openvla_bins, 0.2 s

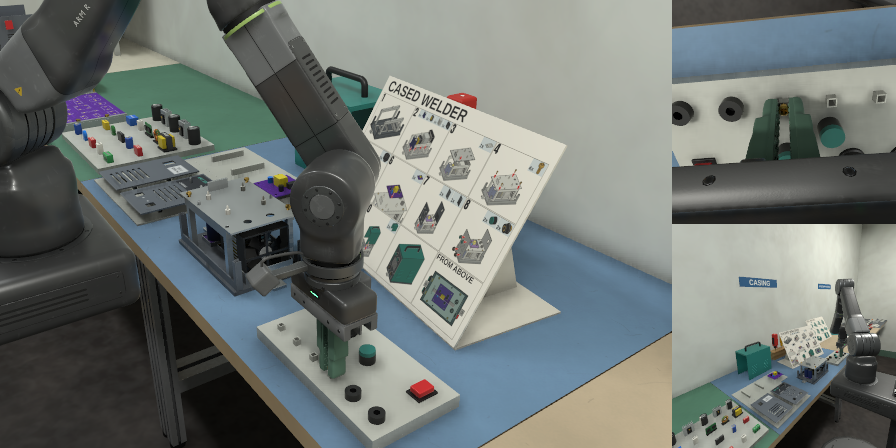R -4 168 796, 0 90 44, -57 -37 74, 8. Base. Camera 1339, 0 -90 -44

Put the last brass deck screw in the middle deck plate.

126 108 121 128 128 128 0 128 128 128
